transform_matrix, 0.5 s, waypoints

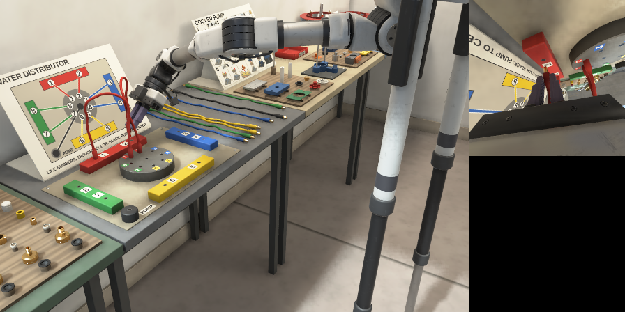R 824 397 78, -2 71 -70, -100 -3 0, 12. Base. Camera -303 1047 641, 64 -61 -47, -70 -72 -2
matrix: 0.018 -1.000 -0.022 0.824 -0.704 -0.028 0.710 0.397 -0.710 0.003 -0.704 0.078; gripper: 0.012
base: 0.000 0.000 0.000

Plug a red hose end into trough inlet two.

matrix: 0.012 -1.000 -0.015 0.824 -0.704 -0.019 0.710 0.394 -0.710 0.002 -0.704 0.065; gripper: 0.000
